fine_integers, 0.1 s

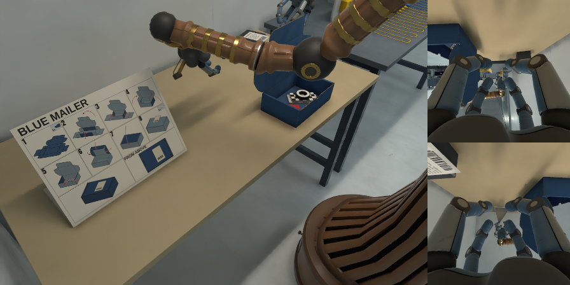R 768 -237 185, -1 77 -64, -75 42 51, 44, tips 0 -32 179, 32 0 179, 0 32 179, -31 0 179. L 717 257 215, 7 -76 -64, 71 49 -51, 43, tips 0 32 179, 32 0 179, 0 -31 179, -32 0 179. Base. Camera -19 965 748, 53 -51 -68, -69 -72 -1
76849,-23670,18482,-10705,23385,10960,4377,0,-3156,17918,3161,-8,17858,13,3181,17902,-3147,-31,17866,71743,25724,21460,9468,23659,-10573,4324,0,3160,17876,3181,22,17912,-5,-3125,17873,-3191,27,17897,0,0,0

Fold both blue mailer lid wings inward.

76364,-23763,18830,-10701,23343,10923,4412,0,-3172,17925,3203,-7,17892,13,3207,17913,-3178,-30,17879,71234,25664,21826,9463,23625,-10521,4364,0,3225,17900,3223,21,17866,-4,-3159,17887,-3197,26,17842,-4388,-171,-28
